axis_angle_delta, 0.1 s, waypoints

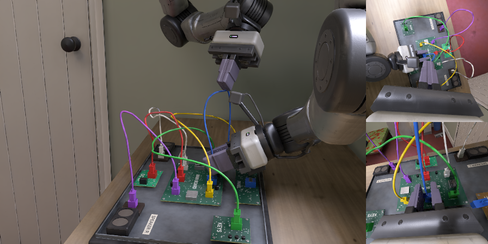R 16 -41 74, -55 71 -44, 79 62 0, 19. L 61 -27 230, -58 -15 -80, -25 97 0, 0. Base. Camera -476 -478 344, 66 70 -27, 73 -68 1

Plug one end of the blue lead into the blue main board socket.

right position: 0.0 0.0 -0.9; rotation: -0.80 -0.60 -0.06 0.1; gripper: 0.0
left position: 0.0 0.0 0.0; rotation: 0.25 0.96 0.10 0.7
base: 0.0 0.0 0.0
